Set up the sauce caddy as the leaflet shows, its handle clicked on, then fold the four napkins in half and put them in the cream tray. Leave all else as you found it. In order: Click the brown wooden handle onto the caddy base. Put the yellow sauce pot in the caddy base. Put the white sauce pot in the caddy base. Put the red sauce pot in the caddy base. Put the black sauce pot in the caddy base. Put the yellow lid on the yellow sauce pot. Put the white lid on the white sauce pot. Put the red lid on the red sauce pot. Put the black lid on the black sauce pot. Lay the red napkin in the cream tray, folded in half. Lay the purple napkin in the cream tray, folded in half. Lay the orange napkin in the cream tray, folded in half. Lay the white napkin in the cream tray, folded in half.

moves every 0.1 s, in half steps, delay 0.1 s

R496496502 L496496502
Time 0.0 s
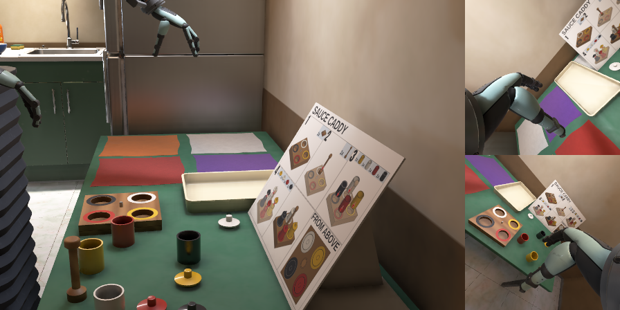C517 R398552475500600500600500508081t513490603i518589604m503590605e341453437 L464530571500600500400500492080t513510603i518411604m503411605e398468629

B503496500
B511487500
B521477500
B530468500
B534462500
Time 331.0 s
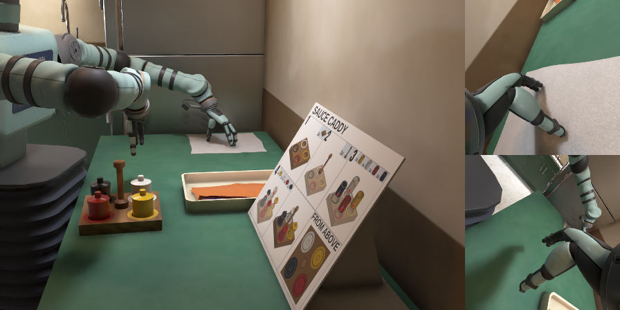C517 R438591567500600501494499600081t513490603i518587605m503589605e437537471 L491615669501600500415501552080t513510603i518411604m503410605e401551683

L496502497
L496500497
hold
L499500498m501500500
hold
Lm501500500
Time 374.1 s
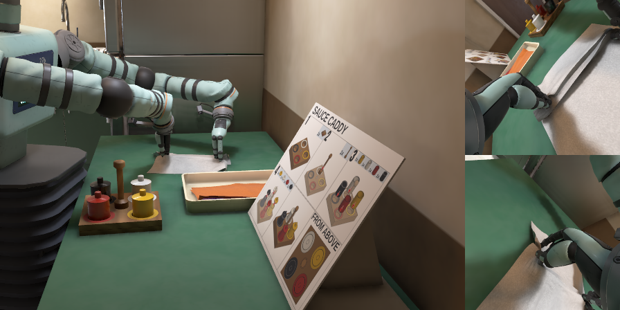C517 R449611618500600501510499600000t517546600i518571607m505537604e433549525 L490611616500600499503501600000t510462605i517462604m503453606e426562665

R496486497 L497486499
R497486499 L497486499
R497488499 L496488497
R496490497 L496490497
hold
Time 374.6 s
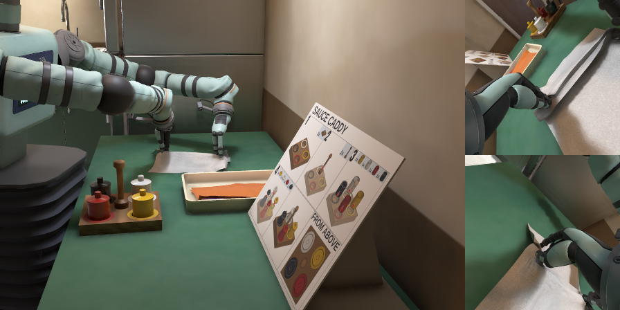C517 R449609618500600501510499600000t517546600i518571607m505537604e434548524 L490608616500600499503501600000t510462605i517462604m503453606e426561666

hold
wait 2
R496492497 L499492498
R496486497e504484503 L499486498
R498478496e504474505 L497478499
R499472498e504474503 L496474497
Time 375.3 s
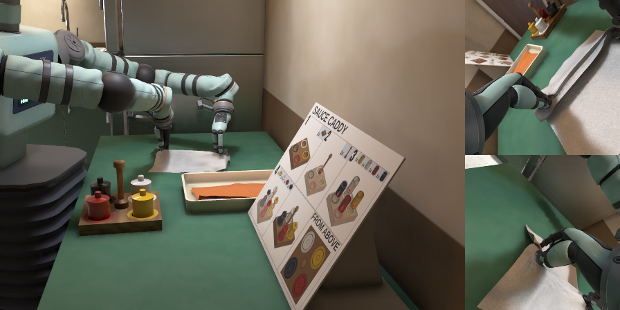C517 R449607617500600500510500600000t517546600i518571607m505537604e435544524 L490607616500600499503501600000t510462605i517462604m503453606e426559666

R496466497e504476500 L498466496
R496462497 L498460496
R498456496 L498454496
R498450496e504464498 L496452497
R496448495e503452501 L498450496
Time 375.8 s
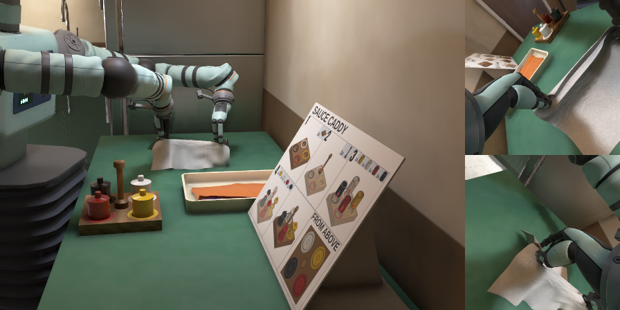C517 R449597617500600501510499600000t517546599i518571607m505537604e436535523 L490597615500600499503501600000t510462605i517462604m503453606e427554668

R496450495e502460499 L498450496
R496454497e501474497 L496454497
R498460496 L498458496
R498466496 L499464498
R496472497 L499472498
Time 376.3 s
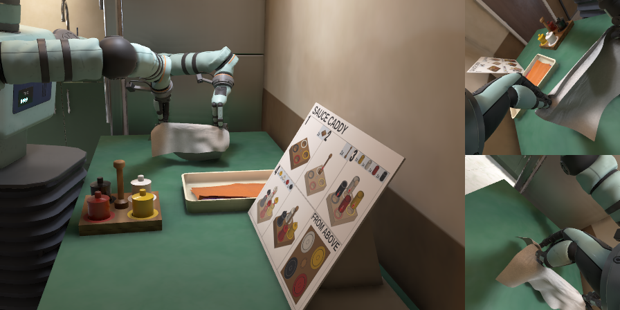C517 R449585617500600501510499600000t517546599i518571607m505536604e437527522 L490585615500600499503501600000t509462605i517462604m503453606e428548669

R496478497 L496478497
R497484499 L496484497
R497490499 L499490498
hold
hold
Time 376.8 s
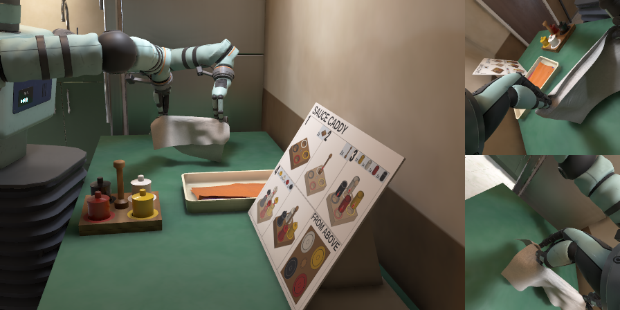C517 R449581617500600500510500600000t517546599i518571607m505536604e437525522 L490581615500600499503501600000t509462605i517462604m503453606e429547669

hold
hold
hold
hold
hold
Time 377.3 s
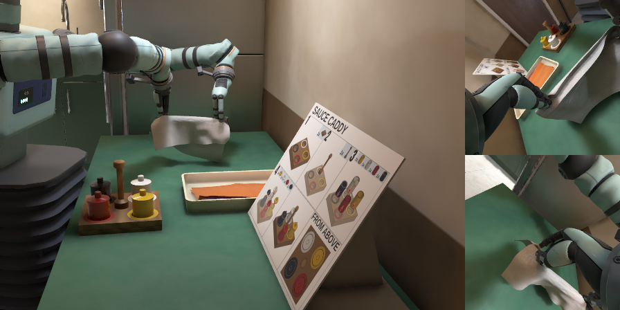C517 R449581617500600501510500600000t517546599i518571607m505536604e437525522 L490581615500600499503501600000t509462605i517462604m503453606e429547669

hold
hold
hold
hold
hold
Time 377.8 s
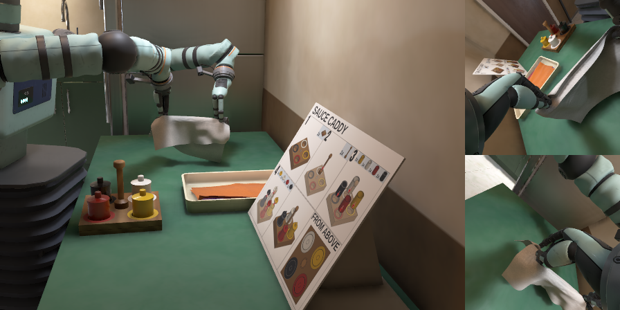C517 R449581617500600501510500600000t517546599i518571607m505536604e437525522 L490581615500600499503501600000t509462605i517462604m503453606e429547669

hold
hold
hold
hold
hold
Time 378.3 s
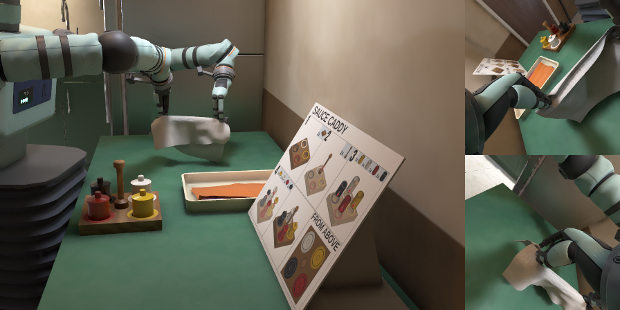C517 R449581617500600501510500600000t517546599i518571607m505536604e437525522 L490581615500600499503501600000t509462605i517462604m503453606e429547669

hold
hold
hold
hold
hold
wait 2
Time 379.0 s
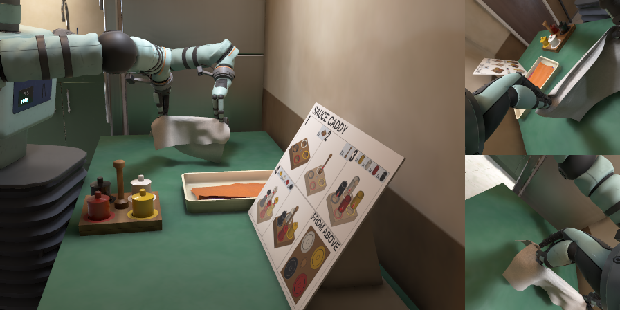C517 R449581617500600501510500600000t517546599i518571607m505536604e437525522 L490581615500600499503501600000t509462605i517462604m503453606e429547669

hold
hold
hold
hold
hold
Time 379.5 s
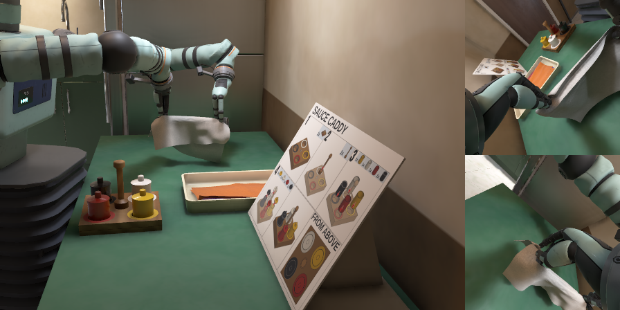C517 R449581617500600501510500600000t517546599i518571607m505536604e437525522 L490581615500600499503501600000t509462605i517462604m503453606e429547669

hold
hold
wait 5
R498496501502500499500 L495496504
R496496506504500500500 L496494511502498499500
R496494511506500499500 L497494517
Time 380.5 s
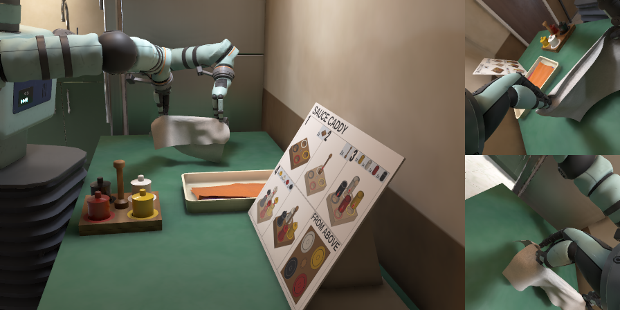C517 R449581618500600502510498599000t517546599i518571607m505536604e437525522 L490581616500600500503500600000t509462605i517463604m503453606e428546669

R496494515511500499500 L496494524504498498500
R494494520513500498500 L496494533504496500500
R494494525515500499500 L494492538504496500500
R494492529517500499500e495510513 L495492545506496499500
R495492531517500499500e493498517 L495494549508494498500
